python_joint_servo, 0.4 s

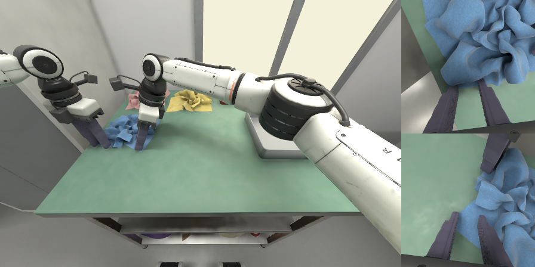R joints 95 -13 -89 49 112 -74 -45, 473 214 17, -11 43 -90, 97 26 0, 35. L joints 115 59 -112 95 102 -89 21, 472 350 13, 0 0 -100, -21 -98 0, 35. Torso joints 202. Base. Head 0 43. Camera 152 0 356, 73 0 -68, 0 -100 0
right.servo_j([1.658, -0.224, -1.559, 0.861, 1.960, -1.286, -0.784])
right.gripper.move(0.035)
left.servo_j([2.004, 1.038, -1.947, 1.662, 1.786, -1.553, 0.370])
left.gripper.move(0.035)
torso.move(0.202)
base.move(0.000, 0.000, 0.000)
head.move(0.000, 0.749)

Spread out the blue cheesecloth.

right.servo_j([1.657, -0.223, -1.559, 0.863, 1.959, -1.285, -0.784])
right.gripper.move(0.031)
left.servo_j([2.000, 1.039, -1.950, 1.664, 1.783, -1.547, 0.371])
left.gripper.move(0.034)
